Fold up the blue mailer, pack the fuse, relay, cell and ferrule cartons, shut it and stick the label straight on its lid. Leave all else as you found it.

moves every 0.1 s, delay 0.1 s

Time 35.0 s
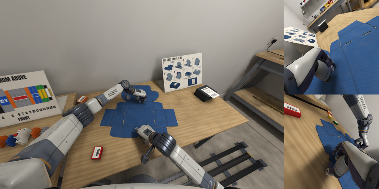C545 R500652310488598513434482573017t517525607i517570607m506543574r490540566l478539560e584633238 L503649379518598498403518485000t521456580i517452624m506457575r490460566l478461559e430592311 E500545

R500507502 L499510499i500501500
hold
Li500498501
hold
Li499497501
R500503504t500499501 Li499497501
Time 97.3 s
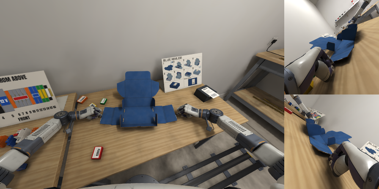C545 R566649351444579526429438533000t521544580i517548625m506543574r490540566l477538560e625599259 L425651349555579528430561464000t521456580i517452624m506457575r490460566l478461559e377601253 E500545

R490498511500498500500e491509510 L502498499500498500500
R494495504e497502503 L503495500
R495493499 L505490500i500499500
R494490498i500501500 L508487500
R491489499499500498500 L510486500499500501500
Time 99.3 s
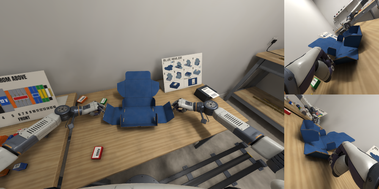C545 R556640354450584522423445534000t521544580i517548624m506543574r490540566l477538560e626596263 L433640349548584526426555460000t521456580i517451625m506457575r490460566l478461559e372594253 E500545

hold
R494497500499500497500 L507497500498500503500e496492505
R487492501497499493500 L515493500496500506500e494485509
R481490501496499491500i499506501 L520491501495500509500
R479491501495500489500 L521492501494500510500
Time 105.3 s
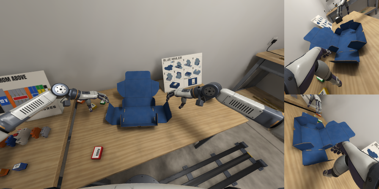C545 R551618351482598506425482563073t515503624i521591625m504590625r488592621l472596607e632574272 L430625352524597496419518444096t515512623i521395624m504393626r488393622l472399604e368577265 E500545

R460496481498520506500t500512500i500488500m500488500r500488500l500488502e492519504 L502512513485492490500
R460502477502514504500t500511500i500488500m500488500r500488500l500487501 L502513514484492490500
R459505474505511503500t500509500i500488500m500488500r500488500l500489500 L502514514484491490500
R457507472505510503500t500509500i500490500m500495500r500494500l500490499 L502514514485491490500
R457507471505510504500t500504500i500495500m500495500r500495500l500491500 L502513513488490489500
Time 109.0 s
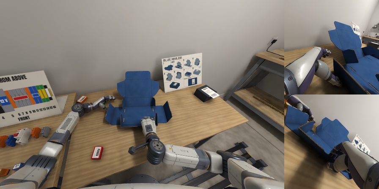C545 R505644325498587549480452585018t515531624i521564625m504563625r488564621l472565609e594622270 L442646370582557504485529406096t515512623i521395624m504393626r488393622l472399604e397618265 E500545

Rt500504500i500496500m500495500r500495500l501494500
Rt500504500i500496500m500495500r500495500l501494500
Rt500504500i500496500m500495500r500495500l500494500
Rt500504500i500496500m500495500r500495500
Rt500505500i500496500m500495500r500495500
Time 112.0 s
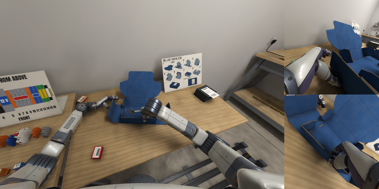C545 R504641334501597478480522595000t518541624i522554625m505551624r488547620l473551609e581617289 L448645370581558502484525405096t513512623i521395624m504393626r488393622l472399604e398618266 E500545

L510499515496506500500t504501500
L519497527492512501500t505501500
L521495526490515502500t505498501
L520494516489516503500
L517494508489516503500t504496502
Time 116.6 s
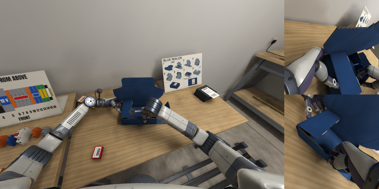C545 R505642333502597477480523595000t517540624i523552624m504550624r488547621l473551609e582617289 L468636359587543477490469406096t504514620i521398625m504393625r488393622l472398603e392611271 E500545

L505504498504498502500t514494503
L504506498506501501500i500495498
L503507498506501500500
L504506499505501499500t511496502
L504505499503501500500t509496502i500497498
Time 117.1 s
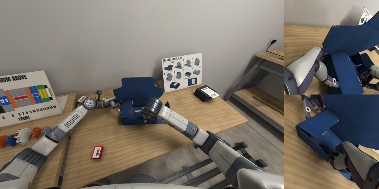C545 R505642334501597477480523595000t517540624i523552624m504550624r488547621l473551609e581617289 L466636359586548481493476403096t509512621i521395625m504393625r488393622l472396602e390610268 E500545

Lt508496502
L505504499500498500500
hold
Li501496498
hold
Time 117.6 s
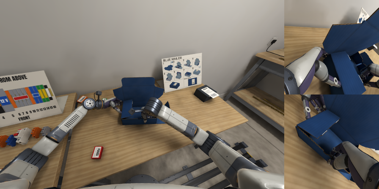C545 R505642334501597477480523595000t517540624i523552624m504550624r488547621l473551609e581617289 L466636359586548480490478403096t512513621i521395624m504394625r488393622l472396602e390611268 E500545

Li501495498
hold
Li500495498
Li500499500
L504503498499498499500i500501500
L502502495496497498500
L501501494493497498500
L502499496491497498500
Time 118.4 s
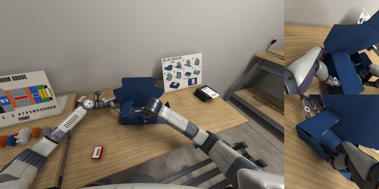C545 R505642334501597477480523595000t517540624i523552624m504550624r488547621l473551609e581617289 L466636358587546480491475404096t512509622i521394624m504393625r488392621l472396602e390611268 E500545

L504498499490497499500
L505498500491496501500i499502501
L505500499493495502500t501500501i499501501m500504501r499506502
L505501498496493502500t496502500r499508503
L505502496500493501500t497503500i500501500m501505501r500509503
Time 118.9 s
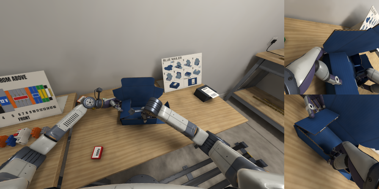C545 R505642333501597477480523595000t517540624i523552624m504550624r488547621l473551609e581617289 L467634358588544480498463407096t517509623i521393624m504391625r487388620l472396602e389609269 E500545

L505504495504496501500t500503500r500510503
L503506495507499501500t500502499m500504500
L501507496509501501500t499500500m500503500r500509502
L500507496508503501500m500501500r500508502
L499507497507504500500t496499500
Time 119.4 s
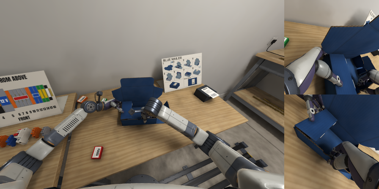C545 R505642333501597477479523595000t517539624i523552624m504550624r488547621l473551609e581617289 L467635357588547490503473404096t519513623i521395624m504396625r487394622l472396602e387610265 E500545

L499506498504504500500t494499500m500498500
L500505498502503500500t492499500i501500500r501504501
L501504498t490499500r501503501
Lt489499500r501502501
Lt488499499i501500500r500501501
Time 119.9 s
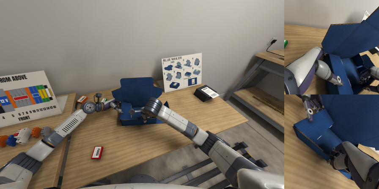C545 R505642333501597477479523595000t517539624i523552624m504550624r488547621l473551609e581617289 L466636357587548489500478403096t521512623i521394624m504394625r487396622l472396602e387610264 E500545

Rt502531485i497488494m501494497r500498499 L501504498501499500500t487499499r500501500e497498497
Rt501511496i499496498m500498499r500499500 L497504496501492502500t486499499r500501500e492497489
Rt500499500i501501500m500501500r500501500l500501500 L492504495502485503500t486499499r501500500
Rt500497500i501504500m500503500r500503500l500504500 L491503494503483503500
R499502500t500497500i501506501m500506501r500504500l500505500e501498502 L492502494504485503500t490497500r500499500
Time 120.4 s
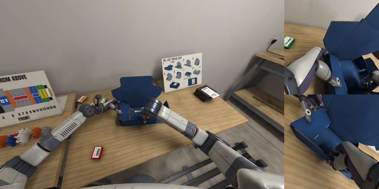C545 R505642333501597477479523595000t517536625i523552623m504550624r488548621l473551609e581617288 L465636356587549502514478403096t515515622i522395624m504394625r488395622l472396602e385609261 E500545

R500488500t499489499i500515501m500515500r500516501l500517500 L493501494504485503500t490496500r499498499
R500475500t499488499i499511501m500514501r500514501 L493501494504485504500
R498469500t499493500r500509500 L494501494504486504500t492495500i500498499
R495471499501500501500t499499500i499502501r500507500l500505500 L494502495504487504500i499498499
R488478495511501506500i499501501l500502500 L495502496503488504500t493496500
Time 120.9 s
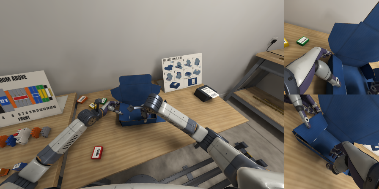C545 R504633333501597477480523595026t516525624i522566625m504566625r488563622l473568609e580614292 L461635355581553526539484409096t513513623i522397625m504394625r487394622l472396602e389616250 E500545

R480487489521502511500 L495502496503491503500
R475493485527502514500 L497502497502495502500
R471495486528502516500
R467499489527501516500 Lt492496500
R463504492525500515500e495517475
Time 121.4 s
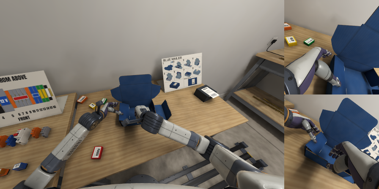C545 R493627329482598512482485597026t515526624i521567626m504567625r488568622l473570609e580620285 L460634354576555535549487414096t513512623i521398625m504394625r487393622l472396602e395622244 E500545

R459507495522499513500e489515479
R459510498520498512500e484515481
R468512499515498509500e487512484 Lt493495500
R479515500510499505500e491508489 Lt494495500
R489517501 Lt495495500
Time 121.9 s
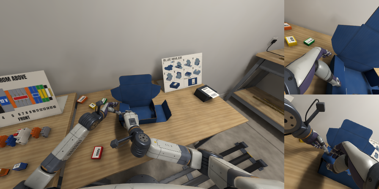C545 R472631328461579546488446583026t515526624i521567626m504567625r488568622l473570609e575628274 L460635354576555535549487414096t513512622i521398625m504394625r487393622l472396602e396622244 E500545

R496517501501500501500 Lt496495501
R499511500 Lt497495501
R500505500 Lt499496500
hold
R500504502 Lt499497500
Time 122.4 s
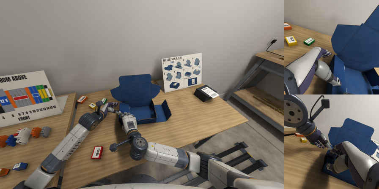C545 R470635328459577548489443582027t515526624i521569626m504567625r488568622l473570609e574629271 L460635354576555535549487414096t515511622i521398625m504394625r487393622l472396602e395622244 E500545

Lt502497501
Ri499497499 L499502501t497497501
Lt501497501
Lt495497500
Ri500496499 Lt495496500
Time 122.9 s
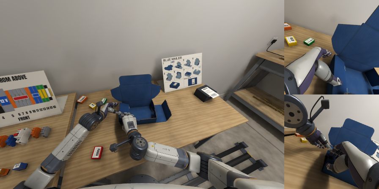C545 R470635328459577549489443581027t515526624i521569625m504567625r488568622l473570609e574629271 L460635354576555535549488414096t518510623i521398625m504394625r487393622l472396602e396622244 E500545

hold
hold
Ri500495499 Lt495498500
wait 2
Ri499494499
hold
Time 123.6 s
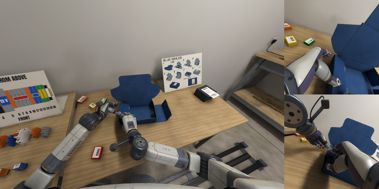C545 R470635328459577549489443581027t515526624i521569625m504567625r488568622l473570609e574629271 L460635354576555535549487414096t517509622i521398625m504394625r487393622l472396602e396622244 E500545

hold
hold
Ri500494499
Ri500493499
hold
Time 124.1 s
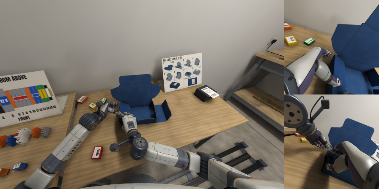C545 R470635328459577549489443581026t515526624i521568625m504567625r488568622l473570609e574629271 L460635354576555536550487414096t517509622i521397625m504394625r487393622l472396602e396622244 E500545

hold
hold
hold
hold
Ri499493498
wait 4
Ri500493499
hold
hold
L490495497501501501500t496495502i500501500m500502500r500502500l500502501
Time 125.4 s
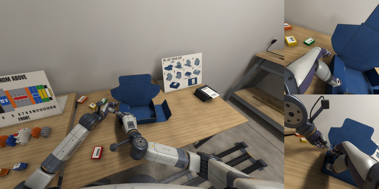C545 R470635328459577549489443581026t515526624i521567626m504567625r488568622l473570609e574629271 L460635354576555536549487414096t517509622i521397625m504394625r487393622l472396602e396622244 E500545

L482489493502502502500t498480503i500511500m500512500r500512500l500509505
L482486491505509508500t498482502r500512500l500508504
L488488490509517513500t499488500i501508499m500512500r500512500l501507503
L493489491511522517500t498493499i501509499m500512500r500512500l501511503
L495491491511523517500t499493499i500512500m500512500r500512500l500513502
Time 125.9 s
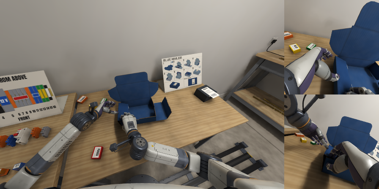C545 R470635328459577548489443582025t515526624i521565625m504567625r488568622l473570609e574629271 L454630350574560530539498408069t516492625i521409625m504407625r487406622l473406607e384613243 E500545

Ri501496498 L496491492511522517500t500491500i500512500m500512500r500512500l499511500
Ri501497498 L497492492511522516500t501498500i500502500m500501500r500506500l499503499
Ri500497499 L500494493511522516500t501485498i500508499m500504499r500505500l500502499
L501496494512523515500t500501500i500501500m500502500r500503500
Ri500498500 L503499494513523514500t501487498i500509499m500507499r500503500l500502500
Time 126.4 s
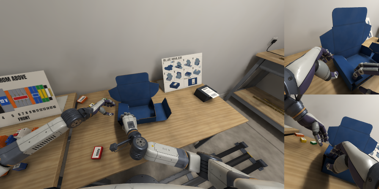C545 R470636328459577549489443582025t515526624i522565624m504567625r488568622l473570609e574629271 L452627345562577517497524403047t515482624i521421625m504419625r487421622l472420609e369591249 E500545

L504500495513523513500t500504500i500500501m500504500
Ri500499500 L507501496513523512500t500492499i500505500m500502500
L508502497514524512500t499506501i500498500
L510503497514524513500
Ri500499500m501500500 L511504498514524512500i500497500
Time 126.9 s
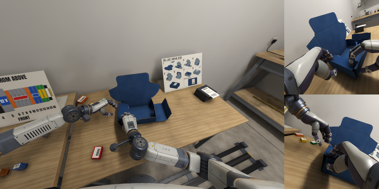C545 R470635328459577548489443582025t515526624i521566625m504567625r488568622l473570609e574629271 L454627342548587513452539421035t515475624i521428625m504425625r487424622l472422609e366579257 E500545

L512505499512526509500
Ri499499500 L513506501510528506500
L515507503510528505500
Ri500499500 L515508504509526505500
L514510505505519506500
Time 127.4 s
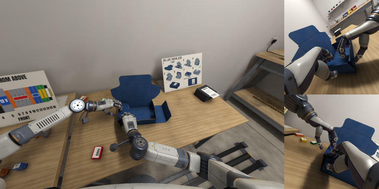C545 R470635328459577548489443582026t515526624i521567625m505568625r488568622l473570609e574629271 L460630342541591512418542461042t515481624i521425625m504425625r487424622l472422609e372588264 E500545

L513513506501511508500
Rm499499500 L511515506499505509500
L509514506499503508500
Ri500500501 L505509504499501505500
L502504502
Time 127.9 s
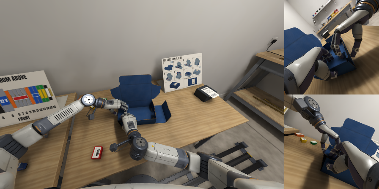C545 R470636328459577548489443582026t515526624i521567625m504568625r488568622l473570609e574629271 L466636345531595507407531480044t515483624i521425625m504424625r487424622l472422609e379593275 E500545

hold
Lm499501501
Lt500496500
R498501502499499499500i500500499 L498503501500502499500
R496497501499498499500 L495503502500504497500t501495500i500501500m500501500r500505500l500505500
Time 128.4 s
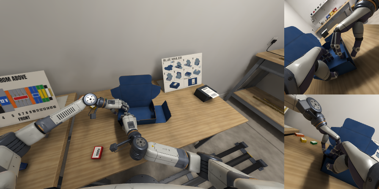C545 R471636328459577548489443582026t515526624i521567626m504567625r488568622l473570609e574629271 L467637345529596507407530480045t515484625i521425625m504424625r487424622l472422609e380593276 E500545

R495493502499497500500 L495503503499505499500t501491499i500503500m500502499
R497491504 L497504503499503504500
R500493504 L499505501499500506500i500504500m500504499r500502500l500502500
L500505500499499504500t499495499
Lt499497500i500502500m500503500r500501500
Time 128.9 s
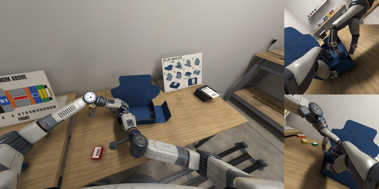C545 R469633329458578547487444582026t515526624i521567625m504567625r488568622l473570609e573628273 L466637346528596505405528486042t516480624i521425625m504422625r487427622l472427609e381593278 E500545

Lt499498500
Li500501500
Lt499499500
Lm500502500
hold
R499501502
hold
Lt500499500
hold
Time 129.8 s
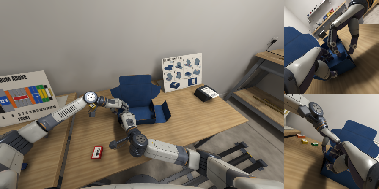C545 R469633329458578547487444582026t515526624i521567625m504567625r488568622l473570609e573628273 L466637346527596505405527485043t516481625i521425626m504422625r487427622l472428609e381593278 E500545

hold
L499506500499501504500
L500507500498502507500
L501509500498502509500i500501500
L501511500498502508500
L500508499498501506500t499501500i499500500r500497500l500495500
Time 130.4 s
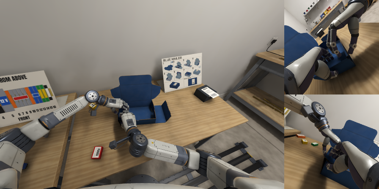C545 R469633329458578547487444582026t515526624i521567625m504567625r488568622l473570609e573628273 L466638346521598504403521487042t516481625i521425626m504423625r487427622l472428609e382592280 E500545

R500500500 Lr500496500
L500501499500500501500i500499500r500496500
Lr500499500
hold
L500502500500501501500t500493500i500501500r500505500l500504500
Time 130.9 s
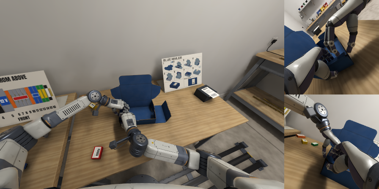C545 R469633329458578546487444582026t515526624i521567625m504567625r488568622l473570609e573628273 L466640345516599502402516488043t515482625i521424626m504424625r487423622l472423609e383592282 E500545

L500504500499502504500r500505500
L501506500499502507500r500505500l500504500
L501506500499502508500t500494500r501500500l500505500
L500506499500502507500t500495500r500499500l500505500e503495508
L499505500500502506500t500494500l501505500
